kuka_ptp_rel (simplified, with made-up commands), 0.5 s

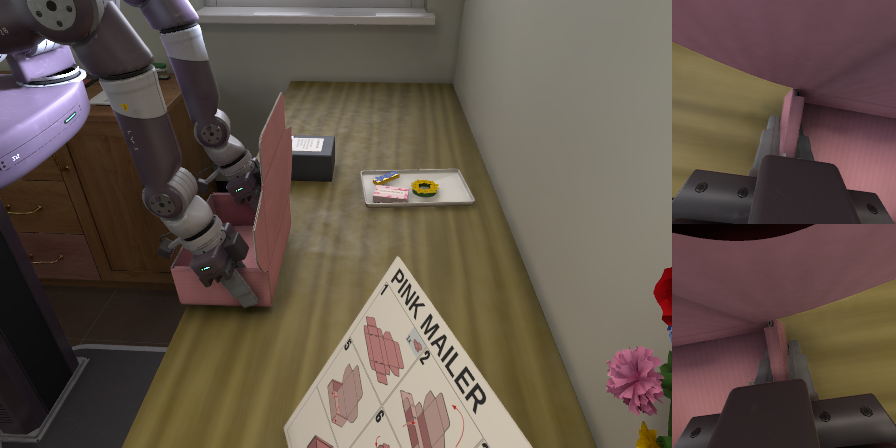R joints -4 66 -3 111 5 -19 -1, 521 -168 818, 43 0 -90, 0 -100 0, 13. L joints -18 56 19 94 32 -15 -15, 517 72 817, 43 1 -90, -1 -100 -1, 13. Torso joints 757. Base. Camera 709 -764 1383, -5 82 -57, 100 6 -1

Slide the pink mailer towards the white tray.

R: PTP_REL {A1 0.52, A2 -0.87, A3 0.48, A4 1.48, A5 -1.58, A6 -1.45, A7 1.16}
R: GRIP(4.1)
L: PTP_REL {A1 -0.85, A2 -1.02, A3 0.46, A4 1.21, A5 0.40, A6 -1.05, A7 0.39}
L: GRIP(3.8)
SET_base({forward 48.9, left 41.0, turn_left 0.07})
